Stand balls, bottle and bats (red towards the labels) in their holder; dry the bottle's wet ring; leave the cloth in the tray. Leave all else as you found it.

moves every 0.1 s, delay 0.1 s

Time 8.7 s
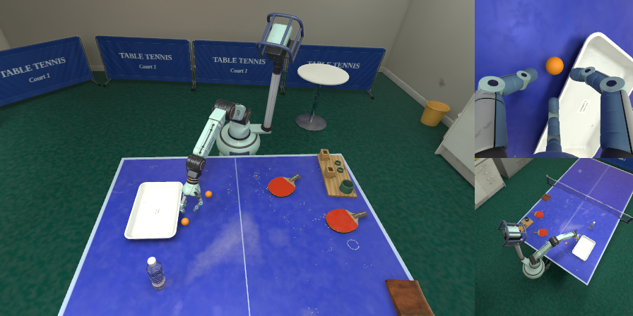C540 R443769467481591463402482504054t500465646i530517647m470517646e487682565

hold
R498508497500500501500
R496517494
R494525491
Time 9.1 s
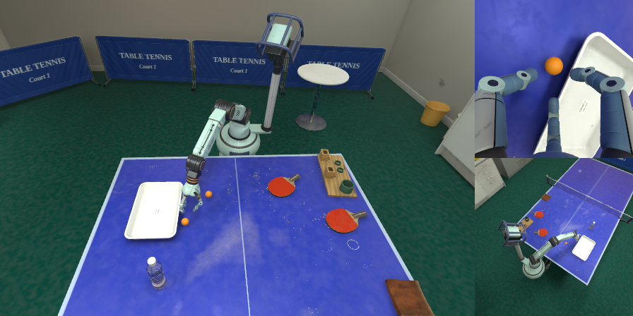C540 R442771467481591463402481504054t500465646i530517647m470517646e487683564

R492528490
R493525490
R495521492
R496516494
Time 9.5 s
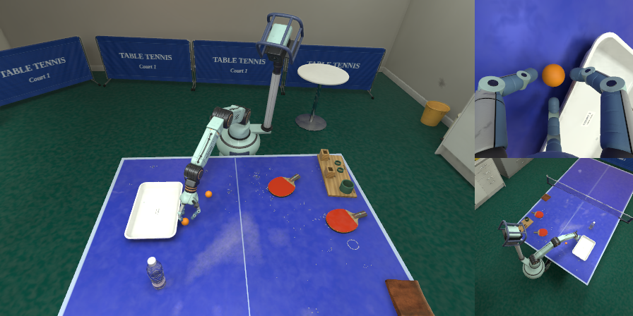C540 R440781463481591463402481504054t500465646i530517647m470517646e484693559

R497514495
R498508497
hold
R500500500
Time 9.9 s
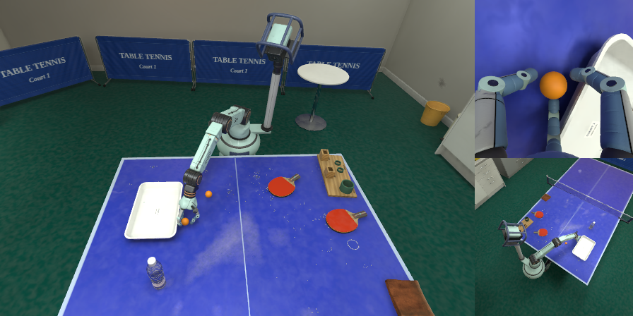C540 R438787461481591463402481504054t500465646i530517647m470517646e483698557

Rt500511500i491495500m509495500
Rt500502499i496498499m503498499
Rt500502499i496498499m504498499
Rt500502500i496498499m504498499
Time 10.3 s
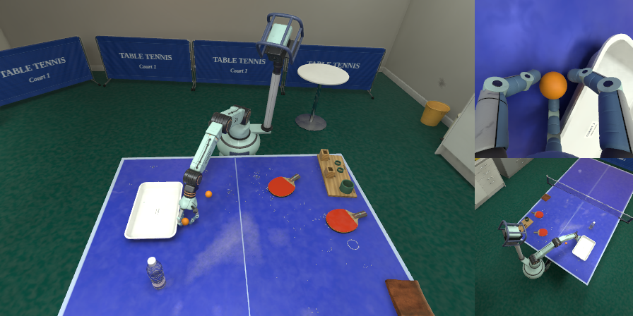C540 R438787461481591463402481504043t500471646i525515647m474515646e483698557

Rt500503501i497498501m503499501
hold
Rt500504501i502501501m498501501
Rt500501500i497499499m502499499
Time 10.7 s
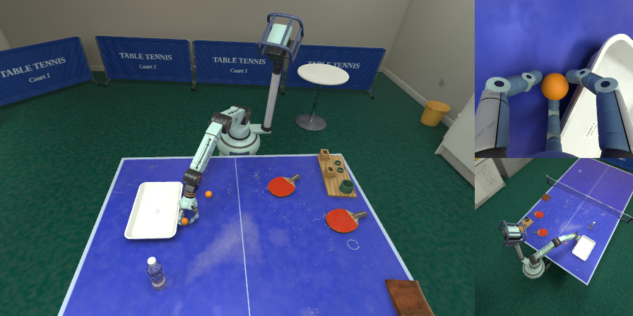C540 R438787461481591463402481504040t500472646i524513647m476514647e483698557

Rt500501499i496498498m503498499
Rt500502499i494497498m505497499
hold
hold
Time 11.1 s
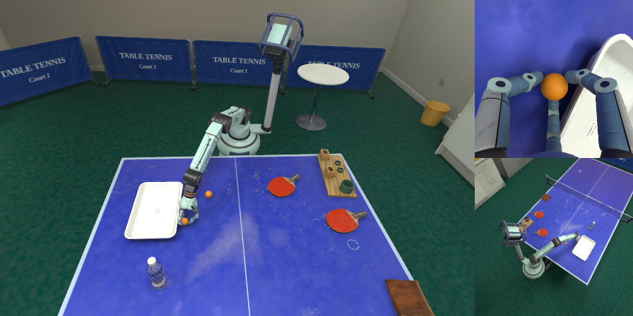C540 R438787461481591463402481504037t500474646i523513646m476513646e483698557

hold
hold
R501492501
R503483502
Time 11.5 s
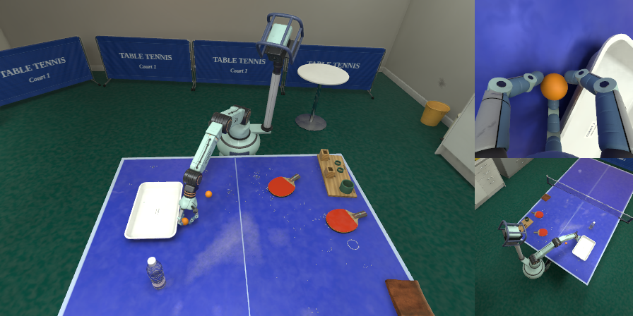C540 R438787461481591463402481504036t500475646i522512646m477513647e483698557

R509477505502499500500
R517475508503497499500
R529480512504495499500
R540487518506492498500
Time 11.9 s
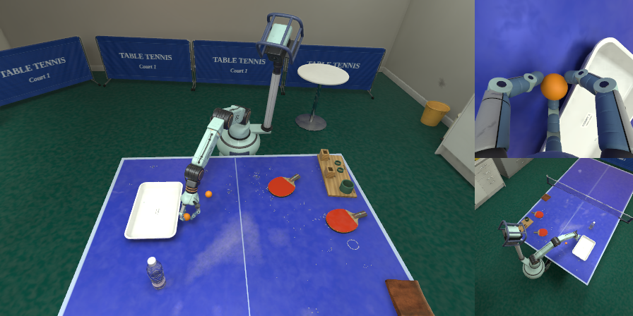C540 R442779463482592464402481502036t500475646i522512646m477513647e485691560

R546492519506491498500
R548494520506490498500
R548495520506490498500
R548495520506490498500
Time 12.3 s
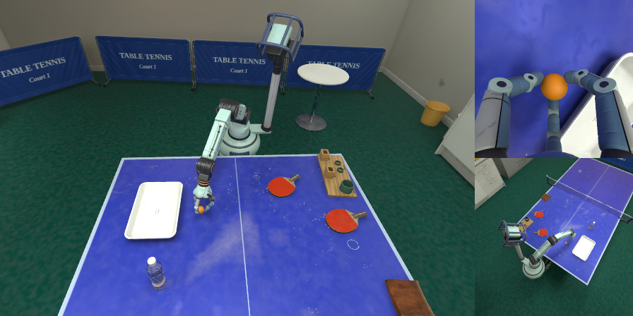C540 R461774471488595470402483487035t500475646i522512646m477512647e494679565

R548495520505489498500
R549495521505489498500m504499499
R548495521505488498500
R548496520504488499500
